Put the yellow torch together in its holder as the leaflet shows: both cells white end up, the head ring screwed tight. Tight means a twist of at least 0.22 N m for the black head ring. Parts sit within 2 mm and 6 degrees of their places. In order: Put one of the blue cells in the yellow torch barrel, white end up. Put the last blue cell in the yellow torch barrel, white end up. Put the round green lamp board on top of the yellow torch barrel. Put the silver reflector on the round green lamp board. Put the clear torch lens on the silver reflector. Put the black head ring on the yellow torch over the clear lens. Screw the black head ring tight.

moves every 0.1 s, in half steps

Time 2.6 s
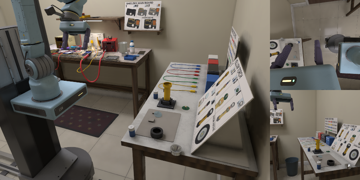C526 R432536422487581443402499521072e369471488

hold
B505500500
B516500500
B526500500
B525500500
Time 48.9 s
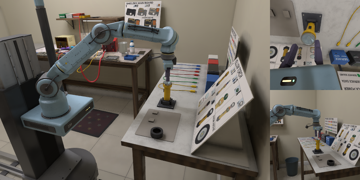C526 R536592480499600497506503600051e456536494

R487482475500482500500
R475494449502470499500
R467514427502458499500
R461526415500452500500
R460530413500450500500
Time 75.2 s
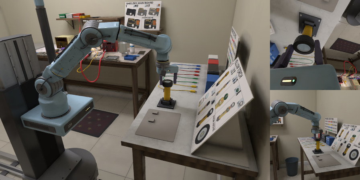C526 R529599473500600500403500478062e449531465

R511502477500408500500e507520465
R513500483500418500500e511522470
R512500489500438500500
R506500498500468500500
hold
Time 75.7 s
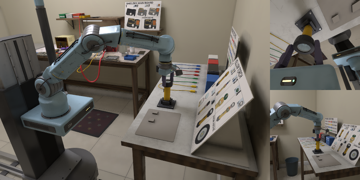C526 R532599469500600500435500424062e451535460

hold
hold
R501500502500500500482
R502502503
R502502503
R501500502500504500500
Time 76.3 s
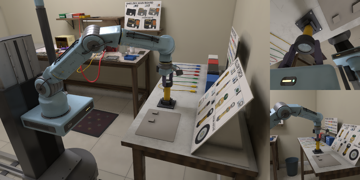C526 R532599470500600500435500424053e452535460

R498500504500524500500
R493500507500546500500
R492500513502570499500
R493500517502588499500
R495500521500596500500
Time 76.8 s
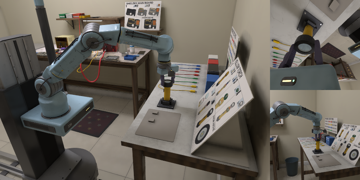C526 R530599472500600500407500464052e451533463

R499500523500598500500
R504500522500598497500
R505500521500598497500
R511500519500598497500
R514500517499598498500
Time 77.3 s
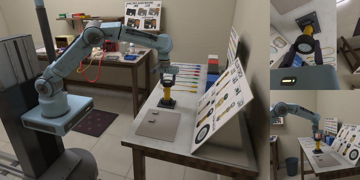C526 R531599478499600501415499552052e451531471

R519500516499598498500
R521500512499598498500
R522500506499596498500
R522500504499598498500
R524500500499598498500
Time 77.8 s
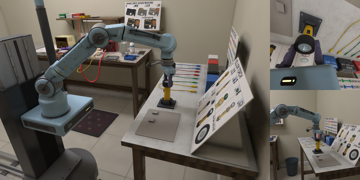C526 R536599481499600501490499600052e455535479

R524500495499598498500
R523500491499598498500
R521500488497598500500
R518500484497598500500
R514500482499598498500
